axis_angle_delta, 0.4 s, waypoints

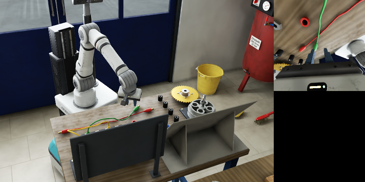R 498 15 75, -22 30 -93, -81 -58 0, 31. Base. Camera 1393 -790 1030, -59 55 -59, 67 74 3

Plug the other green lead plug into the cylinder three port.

position: 0.6 2.0 -1.9; rotation: 0.63 0.34 -0.70 12.5
base: 0.0 0.0 0.0
